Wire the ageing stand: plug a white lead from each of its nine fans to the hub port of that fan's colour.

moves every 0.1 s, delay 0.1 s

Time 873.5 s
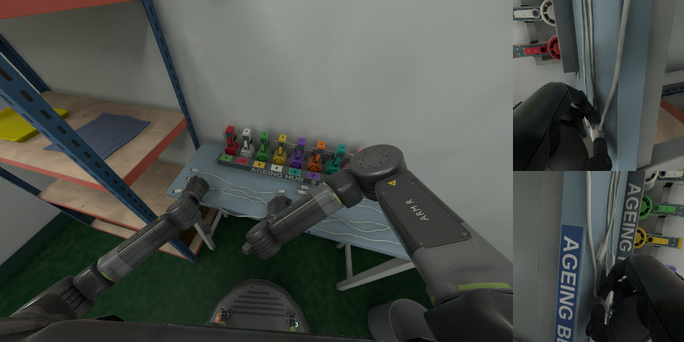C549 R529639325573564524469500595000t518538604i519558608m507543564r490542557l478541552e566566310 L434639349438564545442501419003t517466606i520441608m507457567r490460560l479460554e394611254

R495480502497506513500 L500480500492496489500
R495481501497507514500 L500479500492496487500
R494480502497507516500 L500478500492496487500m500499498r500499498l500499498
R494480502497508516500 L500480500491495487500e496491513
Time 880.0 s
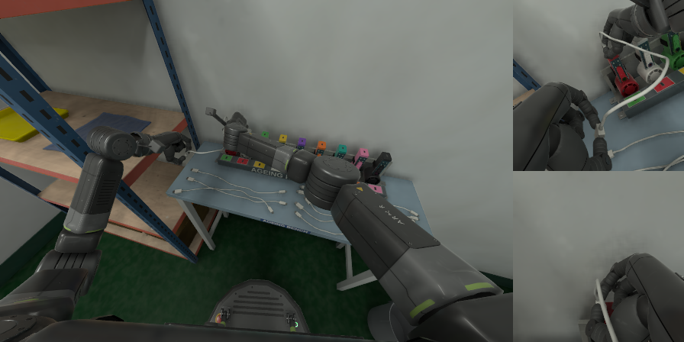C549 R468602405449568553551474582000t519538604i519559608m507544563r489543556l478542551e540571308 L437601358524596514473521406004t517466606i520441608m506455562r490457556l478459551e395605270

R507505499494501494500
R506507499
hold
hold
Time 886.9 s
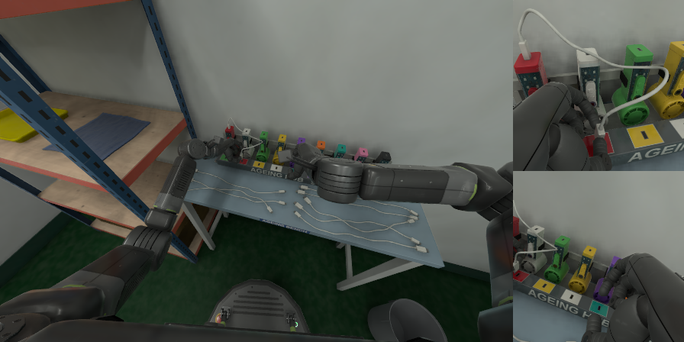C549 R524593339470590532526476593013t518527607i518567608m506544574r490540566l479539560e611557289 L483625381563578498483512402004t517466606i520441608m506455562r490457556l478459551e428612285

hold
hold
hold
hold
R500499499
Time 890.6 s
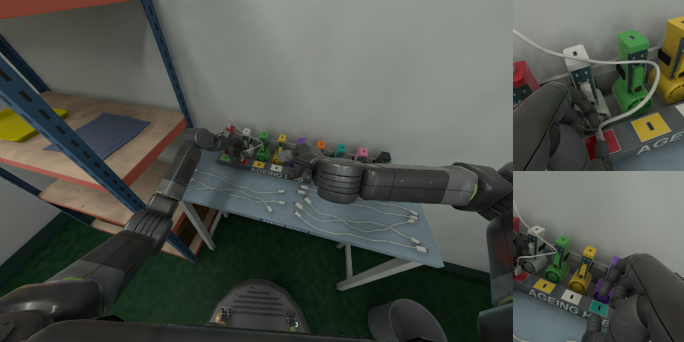C549 R524593339469590532526476593013t518527607i518567608m506544574r490540566l479539560e611557290 L483625382546588491473504404009t517470608i520439607m506455562r490457556l478459551e428606293

Lt500496499i498501501m500502512r500503510l501502509
Lt500495500i498503501
Li499504501
Lt500496500r500500503
Lt500501499i500501499
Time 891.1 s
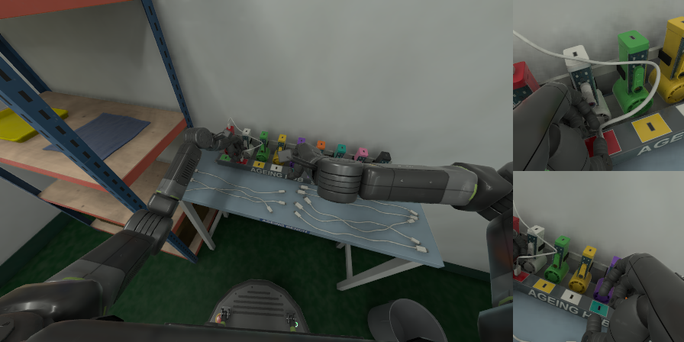C549 R524593339469590532526476593013t518527607i518567608m506544574r490540566l479539560e611557289 L483625382546588491473504404002t517466607i518441608m507457574r490460565l479461559e428605293

Lt501497497i501505497m500499498r500500499l500500499
Lt501496497i501506497m500500497r500500497l500500497
Lt501494497i501506497m500500497l501500497
Lt499501502i499497502m500500502r500500501l500500501
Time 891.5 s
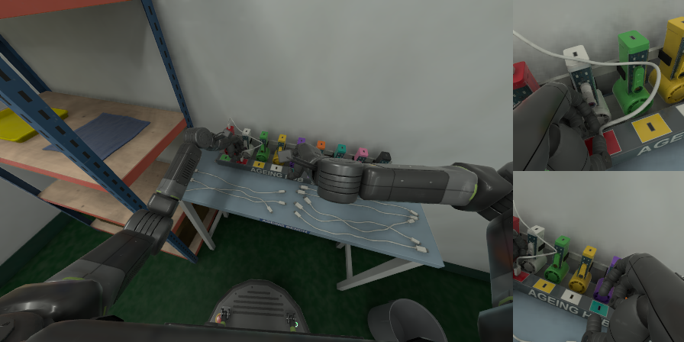C549 R524593339469590532526476593013t518527607i518567608m506544574r490540566l479539560e611557289 L483625382546588490473504404000t518463604i519446606m507456572r490460565l479461559e428605293

L500501500t500501501i500499501
L501504500t500498500i500502500m499500500r500499500l500500501
L502506500t500500501i500498501m500500501r500500501l500500501
L502509499t499501502
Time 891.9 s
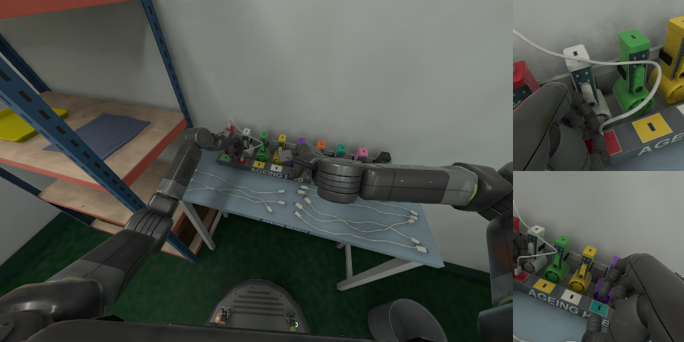C549 R524593339469590532526476593013t518527607i518567608m506544574r490540566l479539560e611557289 L483625383546588491473504404000t518462605i519446606m506457573r490459565l479461559e429605293

L501511499i499496502
L500513499t498503503i499496502
Lt498504504
L499513499i499496502
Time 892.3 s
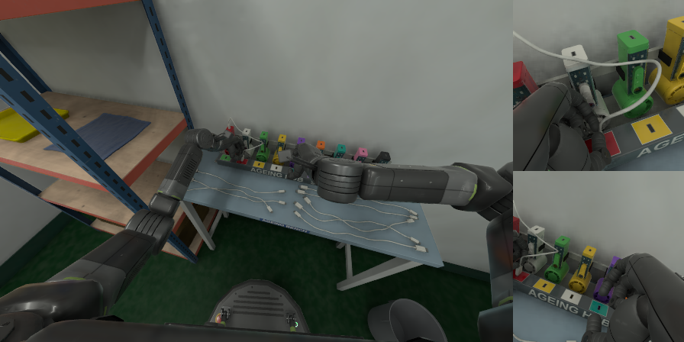C549 R524593340469590532526476593013t518527607i518567608m506544574r490540566l479539560e611558290 L483626384547588492473505404000t519461604i519444607m507457574r490460566l478461560e429605294

Lt498505505
Lt497509505i498492502
L500504499t497513506i498489503
L500498499500500501500t497512506i498490503
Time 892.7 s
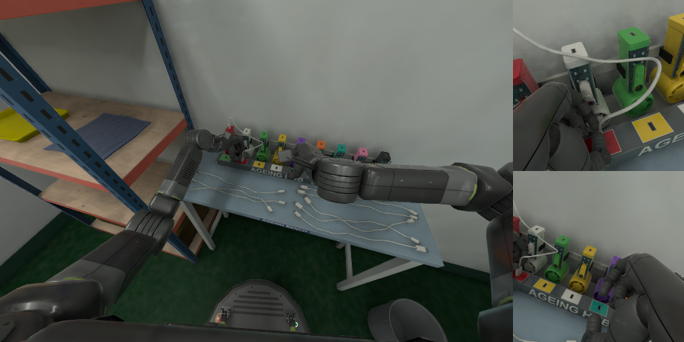C549 R524593340470590532526476593013t518527607i518567608m506544574r490540566l479539560e611558290 L483626384546588492473505404000t519461604i519443607m507457574r490460566l478461560e429606293

L498495500504499503500t497513505i498489502
L495493501510499506500t499505501i498490502
L493491501513499507500t501498497i498491501
L493491501513499507500t502495497
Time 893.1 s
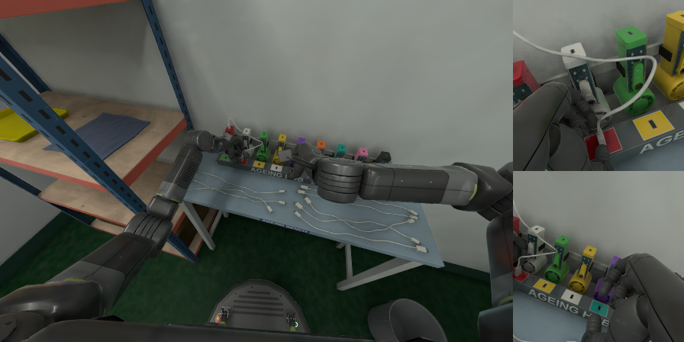C549 R524593339469590532526476593013t518527607i518567608m506544574r490540566l479539560e611557289 L482626382542591497474509404014t516475610i517436609m507457574r490460566l478461560e427607291

L493493500513499507500i500501499
L493494499513498507500i501506499
L495495498i501507499
L498497498503500502500t500499500
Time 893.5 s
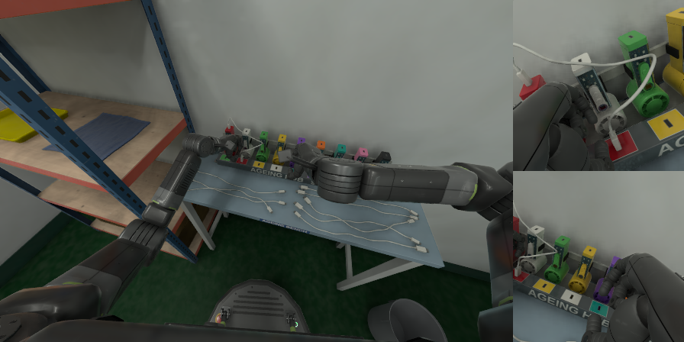C549 R524593339469590532526476593013t518527607i518567608m506544574r490540566l479539560e611557289 L479623384533593515474524406011t518470607i517432609m507457574r490460566l478461560e424609287

hold
L500499500
hold
R500507501499498497500t500505500i501495500 L496496489t500504500i500497500
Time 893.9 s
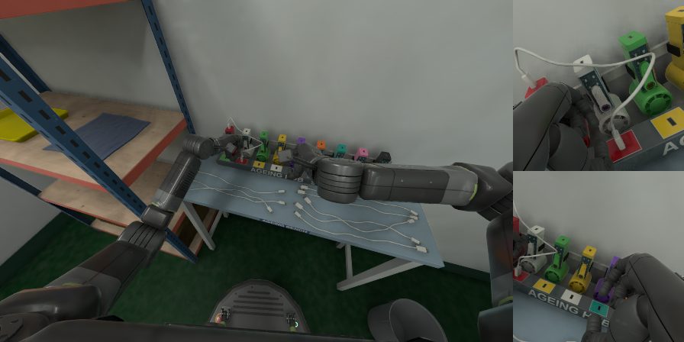C549 R524593339469590532526476593013t518527607i518567608m506544574r490540566l479539560e611557289 L478623384531593517474526407008t517469607i518437608m507457574r490460566l478461560e424610286

R500522504496495492500 L490490471
R500534507493493488500i500495500 L482487460500500501500
R500538508492492486500t500502500 L478489461500501503500
R500537509492492486500t500501498i500497498m500500499l500500499e490503509 L475493471500503506500t500499500i500501500
